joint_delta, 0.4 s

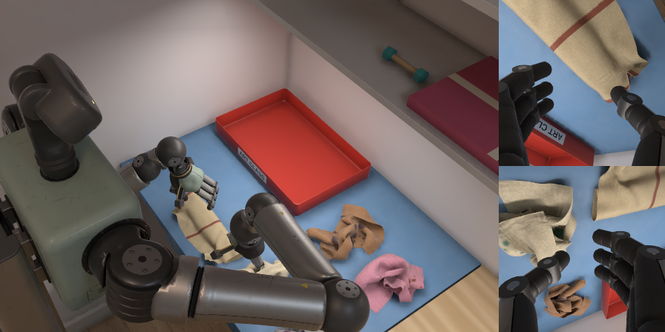R joints 78 43 -97 130 -64 -28 84, 418 -77 132, 24 30 -93, 6 95 32, 26, tips 0 -23 145, 23 20 147, 0 21 147, -23 21 147. L joints -11 0 -8 131 -11 -105 -31, 422 176 95, 27 0 -96, -62 76 -18, 64, tips 0 42 145, 23 -40 147, 0 -40 146, -23 -40 147. Torso joints 800. Base. Camera -92 -763 1349, 41 55 -73, 81 -59 1

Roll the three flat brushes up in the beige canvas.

R500500500500500500499501t500499500i500500500m500501500r500500500 L538516456466521463640501t500500500i500500500m500500500r500500500 B500500500
